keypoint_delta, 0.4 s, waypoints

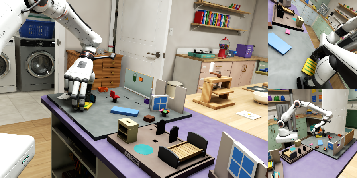R -190 343 960, -1 100 0, -12 0 -99, 86, tips 21 12 177, 34 120 178, 9 120 178, -14 57 93, -30 56 84. Base. Camera 378, 2 26 96, 100 -10 0

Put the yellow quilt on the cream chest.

R500501500499500488503501512t500506500i500492500m500493500r500500500l500500500 B500500500
